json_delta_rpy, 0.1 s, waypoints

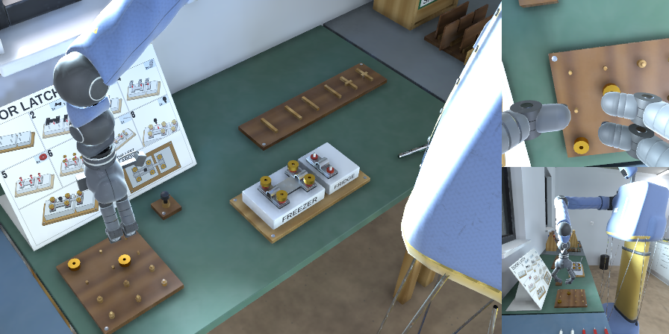R 714 173 100, -1 0 -100, -86 51 1, 25, tips 0 -25 159, 15 23 160, -15 23 160. Base. Camera 48 766 1111, 36 -61 -71, -86 -52 1

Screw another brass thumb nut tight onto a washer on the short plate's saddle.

{"arm": {"position": {"x": 36.0, "y": 55.0, "z": -19.1}, "rotation": {"roll": 0.3, "pitch": -0.5, "yaw": 25.4}, "grip": 0.17, "thumb": {"thumb_x": 0.0, "thumb_y": 0.6, "thumb_z": -0.5}, "index": {"index_x": 0.0, "index_y": 0.1, "index_z": -0.1}, "middle": {"middle_x": 0.0, "middle_y": 0.5, "middle_z": -0.2}}, "base": {"forward": -0.2, "left": 0.2, "turn_left": 0.0}}
